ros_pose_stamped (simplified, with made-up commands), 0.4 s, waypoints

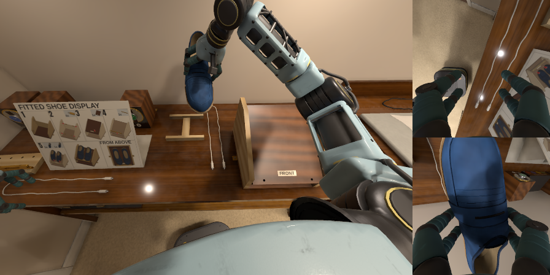R 592 -138 347, 50 23 -83, 12 94 32, 81, tips 18 -49 132, 19 47 131, -19 49 132, -19 -44 131. L 415 524 127, 0 0 -100, 100 4 0, 66, tips 19 41 131, 19 -41 131, -19 -42 131, -19 41 131. Base. Camera 126 -21 593, 58 -17 -80, -29 -96 0
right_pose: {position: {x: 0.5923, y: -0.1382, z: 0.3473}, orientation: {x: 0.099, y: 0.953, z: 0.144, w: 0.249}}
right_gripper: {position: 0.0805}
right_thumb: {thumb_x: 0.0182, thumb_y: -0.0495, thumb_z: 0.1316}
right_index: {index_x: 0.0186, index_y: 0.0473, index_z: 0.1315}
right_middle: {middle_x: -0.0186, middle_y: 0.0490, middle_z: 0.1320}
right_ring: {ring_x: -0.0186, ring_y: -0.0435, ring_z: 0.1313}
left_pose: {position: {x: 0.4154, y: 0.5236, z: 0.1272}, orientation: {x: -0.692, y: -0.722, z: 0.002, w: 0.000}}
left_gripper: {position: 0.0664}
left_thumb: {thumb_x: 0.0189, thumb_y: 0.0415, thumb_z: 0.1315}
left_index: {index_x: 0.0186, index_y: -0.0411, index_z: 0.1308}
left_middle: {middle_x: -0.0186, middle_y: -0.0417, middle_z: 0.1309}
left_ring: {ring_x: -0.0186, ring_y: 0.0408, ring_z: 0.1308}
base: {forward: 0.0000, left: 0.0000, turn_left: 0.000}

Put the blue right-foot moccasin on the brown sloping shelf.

right_pose: {position: {x: 0.5916, y: -0.1397, z: 0.3484}, orientation: {x: 0.099, y: 0.952, z: 0.145, w: 0.251}}
right_gripper: {position: 0.0660}
right_thumb: {thumb_x: 0.0187, thumb_y: -0.0100, thumb_z: 0.1260}
right_index: {index_x: 0.0186, index_y: -0.0132, index_z: 0.1095}
right_middle: {middle_x: -0.0186, middle_y: -0.0119, middle_z: 0.1128}
right_ring: {ring_x: -0.0186, ring_y: 0.0137, ring_z: 0.1083}
left_pose: {position: {x: 0.4153, y: 0.5223, z: 0.1279}, orientation: {x: -0.692, y: -0.722, z: 0.001, w: 0.001}}
left_gripper: {position: 0.0666}
left_index: {index_x: 0.0186, index_y: -0.0414, index_z: 0.1308}
left_middle: {middle_x: -0.0186, middle_y: -0.0415, middle_z: 0.1310}
left_ring: {ring_x: -0.0186, ring_y: 0.0411, ring_z: 0.1308}
base: {forward: -0.0001, left: 0.0463, turn_left: -0.045}
